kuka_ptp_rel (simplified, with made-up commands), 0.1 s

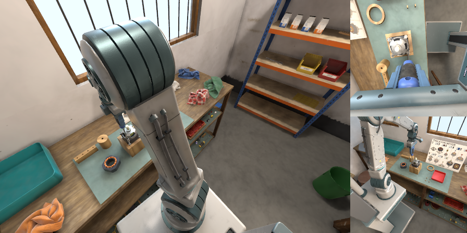R joints -24 11 -23 114 5 56 -97, 472 21 295, -1 0 -100, -100 -9 1, 31. Torso joints 589. Base. Camera -15 99 781, 53 -43 -73, -63 -77 0

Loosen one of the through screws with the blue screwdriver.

PTP_REL {A1 1.42, A2 -0.20, A3 1.48, A4 -0.07, A5 -0.31, A6 0.14, A7 -9.73}
GRIP(0.2)
